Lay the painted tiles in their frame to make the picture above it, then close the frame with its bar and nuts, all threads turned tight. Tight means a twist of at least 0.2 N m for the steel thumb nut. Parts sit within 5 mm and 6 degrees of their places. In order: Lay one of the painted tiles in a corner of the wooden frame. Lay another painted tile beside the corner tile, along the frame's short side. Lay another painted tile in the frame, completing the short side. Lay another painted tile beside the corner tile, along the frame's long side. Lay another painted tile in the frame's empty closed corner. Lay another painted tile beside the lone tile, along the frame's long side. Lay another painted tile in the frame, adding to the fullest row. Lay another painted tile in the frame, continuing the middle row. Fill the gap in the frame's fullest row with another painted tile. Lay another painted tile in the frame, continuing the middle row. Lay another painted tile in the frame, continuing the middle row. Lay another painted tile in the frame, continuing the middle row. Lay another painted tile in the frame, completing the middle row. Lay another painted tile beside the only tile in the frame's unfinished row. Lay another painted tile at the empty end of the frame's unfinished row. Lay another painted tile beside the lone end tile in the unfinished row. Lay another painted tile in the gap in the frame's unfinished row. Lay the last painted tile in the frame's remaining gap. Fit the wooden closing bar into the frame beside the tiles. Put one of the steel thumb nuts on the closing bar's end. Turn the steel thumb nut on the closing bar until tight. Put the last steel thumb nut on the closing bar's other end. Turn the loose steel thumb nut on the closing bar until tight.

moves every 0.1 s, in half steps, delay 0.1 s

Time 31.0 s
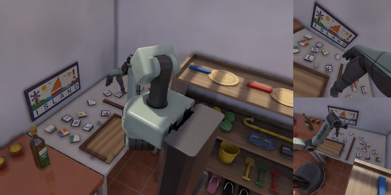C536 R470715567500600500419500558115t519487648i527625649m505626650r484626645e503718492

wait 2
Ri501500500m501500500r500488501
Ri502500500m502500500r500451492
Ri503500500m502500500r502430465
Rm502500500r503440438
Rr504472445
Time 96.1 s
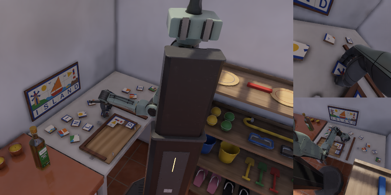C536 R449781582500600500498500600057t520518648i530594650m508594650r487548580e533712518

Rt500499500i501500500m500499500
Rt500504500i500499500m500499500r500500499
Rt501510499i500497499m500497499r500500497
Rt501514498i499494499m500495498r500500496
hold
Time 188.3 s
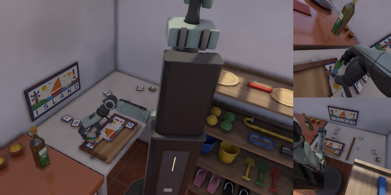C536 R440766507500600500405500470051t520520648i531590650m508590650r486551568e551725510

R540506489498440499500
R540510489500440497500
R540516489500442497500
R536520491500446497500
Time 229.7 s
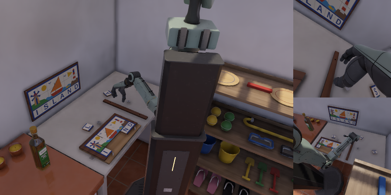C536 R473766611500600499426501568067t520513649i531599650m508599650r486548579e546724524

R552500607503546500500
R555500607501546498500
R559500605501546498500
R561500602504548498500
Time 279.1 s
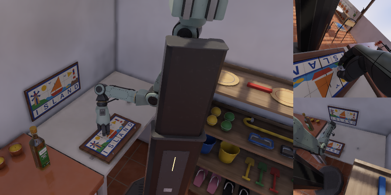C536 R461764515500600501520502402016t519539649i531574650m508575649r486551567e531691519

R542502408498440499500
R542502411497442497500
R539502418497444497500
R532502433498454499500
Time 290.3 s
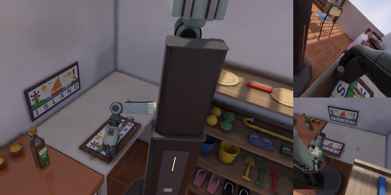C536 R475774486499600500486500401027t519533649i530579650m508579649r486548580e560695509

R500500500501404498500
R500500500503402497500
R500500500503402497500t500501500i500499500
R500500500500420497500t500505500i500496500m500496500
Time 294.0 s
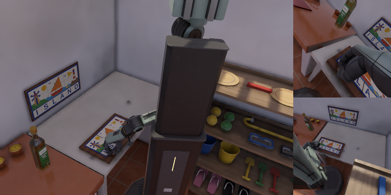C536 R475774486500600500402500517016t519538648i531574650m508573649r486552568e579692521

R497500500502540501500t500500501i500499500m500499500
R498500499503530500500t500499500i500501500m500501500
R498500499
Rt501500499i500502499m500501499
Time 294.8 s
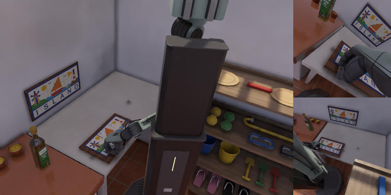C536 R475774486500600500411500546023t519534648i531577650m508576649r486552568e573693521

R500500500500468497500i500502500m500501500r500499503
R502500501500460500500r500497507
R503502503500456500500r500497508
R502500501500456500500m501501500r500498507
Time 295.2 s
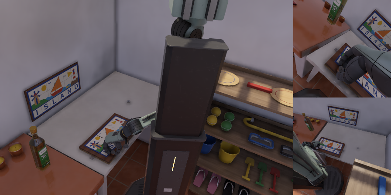C536 R475774486501600500404501527027t519533648i531579650m508578649r486550571e577692521

R500498500499460502500r500499505
R500500500499464502500
R499502502500466500500m500501500r500500502
R502500501500468500500
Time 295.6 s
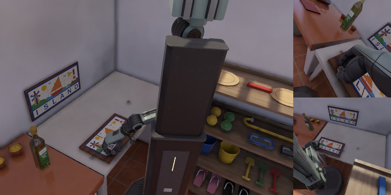C536 R475774486500600500400500496027t519533648i531579650m509579649r486548578e582691519

R502500501500468500500
R500500500500468500500
R500500500498468499500
R499500502498466499500
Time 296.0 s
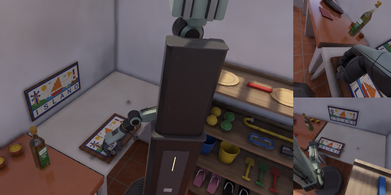C536 R475774486500600501404500472028t519533648i531579650m508580649r486548579e583691515

R499500502500462500500
R500500500500460500500
R500500500500456500500
R500500500500450500500
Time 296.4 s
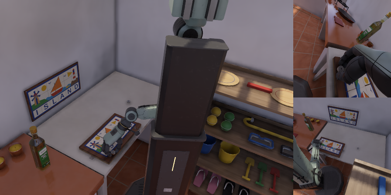C536 R475774486501600500416501446028t519533648i531579650m508580649r486548579e580692511

R500500500500444500500
R499500502498436499500
R499500502500428497500
R499500502501420498500
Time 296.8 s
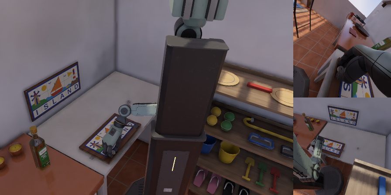C536 R475774486500600500446500416028t519533648i531579650m508580649r486548579e570694509

R499500502501412498500
R499500502500404497500
R500500500500400497500
R500500500501400498500
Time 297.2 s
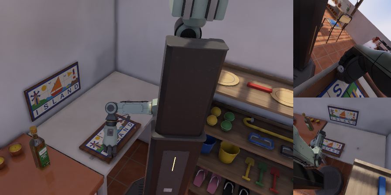C536 R475774486499600500509500400028t519533648i531579650m508580649r486548579e550695510

R500500500501402498500m500500501
R500500500503414497500t500504500i500496500m500497500
R500500500503432497500m500496500
R500500500501462498500i500496500m500495500
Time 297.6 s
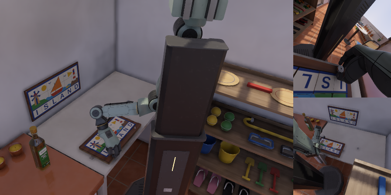C536 R475774486500600500572500431027t519533648i531579650m508579650r486548579e531692508

R500500500501488498500t500499500i500496500m500496500
Ri500501500m500496500
Ri500501500m500495500
R500500500500502500500t501506499i499497499m500498499
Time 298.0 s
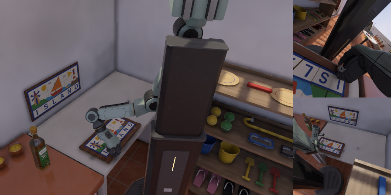C536 R475774486501600500583500444021t519535648i531576650m508574650r486548579e527691507

R500500500500524500500t501511498i499493499m499496498r500500497
R499500502502550501500r500500496
R500500503502574501500t501511497i499494498m500496498
R502500501500590500500t502512497i499493498m500495498r500500497
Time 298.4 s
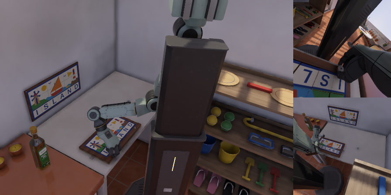C536 R475774486501600501571500430018t519537648i531575650m508573649r486548577e531692508

R502502501499598502500t502513496i499492497m500494497r500500497
R503502500500600503500t503515495m500493497r500501497
R503500500502598501500i499492497r500501497
R503500500502594501500t503515496r500501497
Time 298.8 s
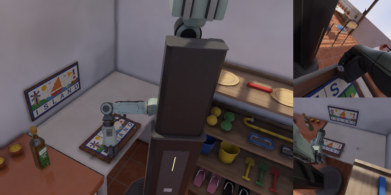C536 R475774486501600501507500400017t519537648i531574650m508573649r486549573e550695510

R503500500500586503500r500501497
R501500498500576503500
R501500498500566503500r500501497
R501500498500560503500
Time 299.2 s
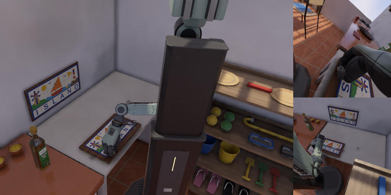C536 R475774486501600500444501417017t519537648i531574649m508573649r486550570e569694509

R501500498502552501500
R501500498502546501500
R501500498502542501500
R500500497500538503500
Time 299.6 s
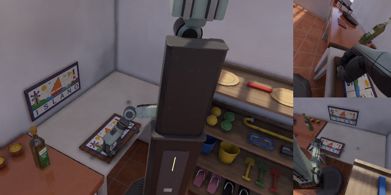C536 R475774486501600500416501446017t519537648i531574649m508573649r486551567e579692511

R500500497502534501500
R501500498502534501500
R500500497500532500500
R500500497500532500500
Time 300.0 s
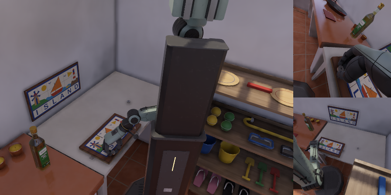C536 R475774486501600500404501472017t519537648i531574649m508573649r486551567e583691515

R500500497502532501500t504516495m499495498r500501500
R500500497502532501500
R500500497502534501500
R498500499502538501500
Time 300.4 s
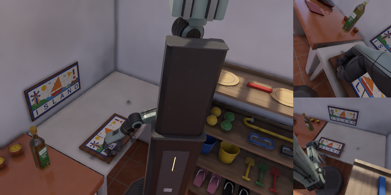C536 R475774486501600500400501496017t519537648i531574649m508573649r486551567e582691519

R497500497501542498500
R497500497501544498500t504515496i498492498
R497500497502544501500t502507498i499496499m500498499
R497500497502540501500t499500500i501500500m500501500
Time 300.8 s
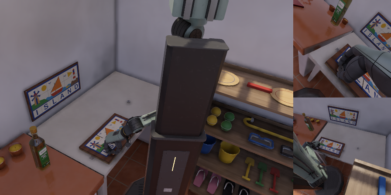C536 R475774486501600499404501527017t519537648i531574649m508573649r486552567e578692521

R497500497503528500500t500499500i500501500
Rm500501500
Rt501500500i500502500m500501500
Rt501500500i500502500m500502500
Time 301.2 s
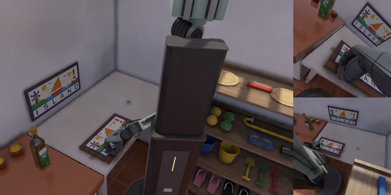C536 R475774486500600500412500547021t517535648i531575649m508574649r486552567e573693521

Rt502499500m500502500
R500500500500490500500
R500500500500476500500t502500499
R500500500500464500500
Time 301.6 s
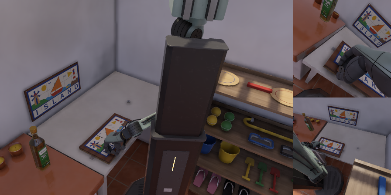C536 R475774486501600501409500541024t519533648i531577649m508576649r486552567e573693521

R502500501500456500500t500501500
R502500501500456500500
R500498500499460502500i500501500m500502500r500499503
R500500500497462500500t500499500i500502500r500499506
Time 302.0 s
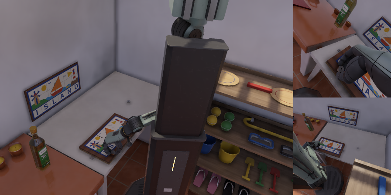C536 R475774486501600501401500511024t520534648i531577649m508576649r486552567e579692521

R502500501498464499500m500502500r500498506
R502500501500466500500r500499506
R500500500500468500500m500501501r500498505
R499500502500468500500t500500501r500499505
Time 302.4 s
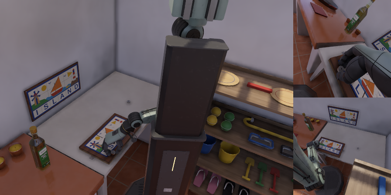C536 R475774486501600500401501484027t519533648i531579649m508579649r486549575e583691518

R499500502500468500500
R500500500500468500500
R500500500500464500500r500500501
R500500500500462500500
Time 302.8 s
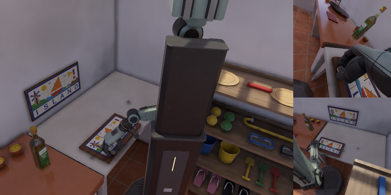C536 R475774486500600501408501460027t519533649i531579649m508579650r486549579e582692514

R500500500498458499500
R499500502498452499500
R499500502500446500500
R502500501500440500500
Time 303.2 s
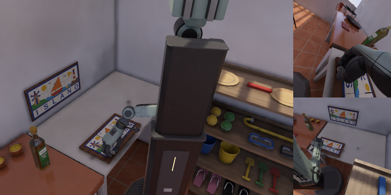C536 R475774486500600500427500431027t519533649i531579649m508579650r486549579e577693510

R500500500500434500500
R499500502501426498500
R499500502500416497500
R499500502500408497500
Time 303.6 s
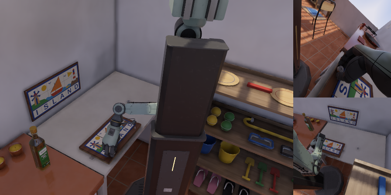C536 R475774486499600500473500404027t519533649i531579649m508579650r486549579e564695509

R499502502501402498500
R500500500501398498500
R500500500501400496500
R500500500503408497500t500504500i500498501m501496500
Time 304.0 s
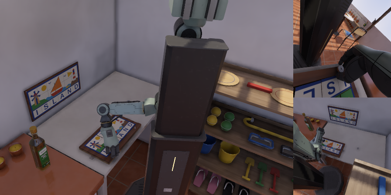C536 R475774486499600500546500411027t519533649i531579649m508579650r486549579e542694510

R500498500501422498500t500506500i500497501m501495500
R500498500501446498500t500506500i500496500m500494500
R500500500503476497500t500501500i500493500m500494500
R502500501501494498500m500499499
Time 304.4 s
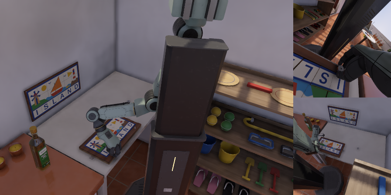C536 R475774486500600500583500444020t520536650i531576650m508575651r486549579e528691507

Rt500506498i499498499m500497498
Rt501514496i499497498m499495497r500500498
R500502500501512498500t501517495i499496497m499493497r500500496
R500500500501536498500i499495498
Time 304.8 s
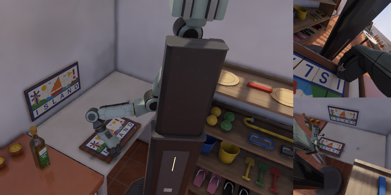C536 R475774486501600500583500444018t520537649i531574650m508575650r486549578e527691507

R502500501502562501500t501515496r500500496
R503500500500584503500m500492497r500500497
R503500500500596503500t502516495i499493498m500491497r500501497
R501500498500598500500t502518495r500501497
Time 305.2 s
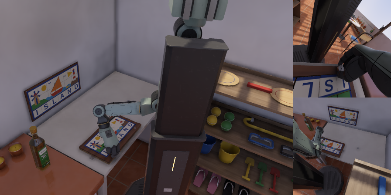C536 R475774486501600501543500410017t519538649i531574649m508574650r486549574e537693510

R501500498500598500500t503519494i499492498m500490496r500501497
R501500498500596503500r500501497
R501500498500590503500i498493498r500501497
R501500498500582503500
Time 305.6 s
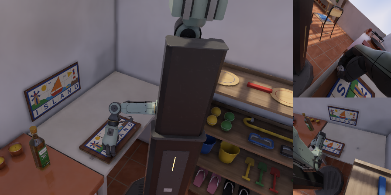C536 R475774486501600500471501404016t519538649i532573650m508573650r486550570e558695509

R500500497502572501500r500501498
R500500497502562501500
R498500499500556503500
R498500499500548503500
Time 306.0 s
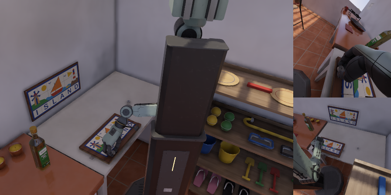C536 R475774486502600500427501432016t518538649i531573650m508573650r486551568e574693509

R500500497502542501500
R498500499502540501500
R498500499502538501500t505519495
R498500499502534501500
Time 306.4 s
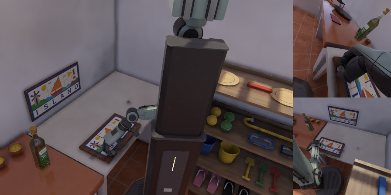C536 R475774486501600499408501460016t518538649i531573650m508573650r486551567e581692512

R498500499502532501500
R498500499502532501500
R497500497502532501500
R497500497503532500500
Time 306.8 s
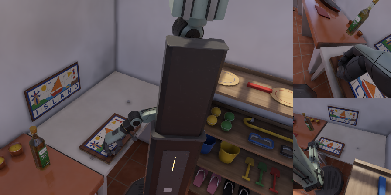C536 R475774486501600500401501484016t519538649i531573650m508573650r486551567e583691516

R498500499503532500500
R498500499502534501500
R497500497502538501500
R497500497502544501500
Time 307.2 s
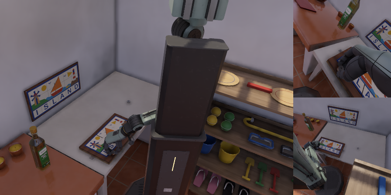C536 R475774486501600500401501510016t519538649i531573650m508573650r486551567e581691520

R497500497502546501500t503514496i499495498m500494498
R496500499501542498500t501504499i500499499m500498499
R496500499501534498500t500499500i500501500m500501500
R498500499503520500500
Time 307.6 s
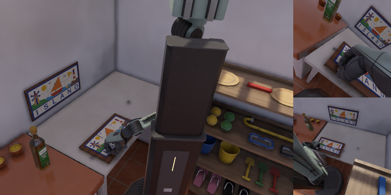C536 R475774486501600499409501542018t519537649i531574649m508574650r486551567e575693521

R498500499t501500500i500501501m500501500
Rt501500500i500502500m500501500
Rt501498500i500504500m500504500
Rt501496499i500504500m500506500r500499504
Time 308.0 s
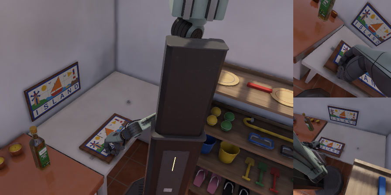C536 R475774486500600500412500547021t519535649i531575650m508576650r486551567e573693521

Rt501496499m500504500r500499506
R500500500500492500500t500498500m500501500r500499506
R500500500500478500500r500499507
R502500501500466500500t500501500r500499506
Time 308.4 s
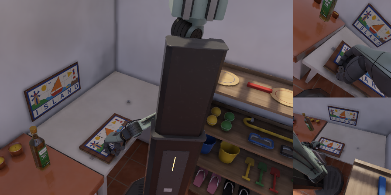C536 R475774486501600501409500542029t520531649i531579650m508580650r486550574e573693521

R502498501500458500500r500499505
R502500501499456502500
R500500500497458500500
R500500500498462499500
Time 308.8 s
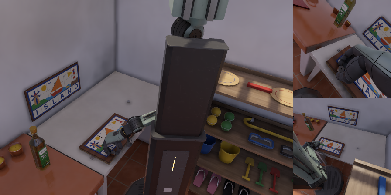C536 R475774486501600500401501512028t520532649i531579650m508580650r486549579e579692521

R500500500500464500500
R500500500500466500500
R499500502500468500500
R499500502499468502500
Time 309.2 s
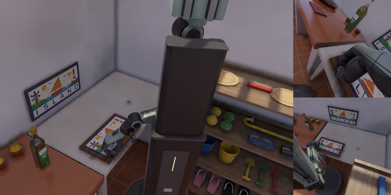C536 R475774486501600501401501485028t520532649i531579650m508580650r486549579e582691518

R500500500499468502500
R502500501500468500500
R500500500501466498500
R500500500500462500500
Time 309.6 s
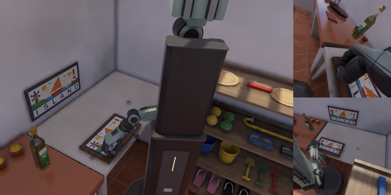C536 R475774486500600501408501461028t520532649i531579650m508580650r486549579e582691514

R500500500498458499500
R499500502498454499500
R499500502500448500500
R500500500500442500500
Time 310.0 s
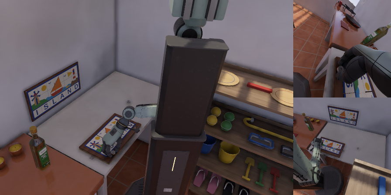C536 R475774486501600500426501433028t520532649i531579650m508580650r486549579e577693510

R500500500500434500500
R499500502501426498500
R499500502500418497500
R499500502500408497500
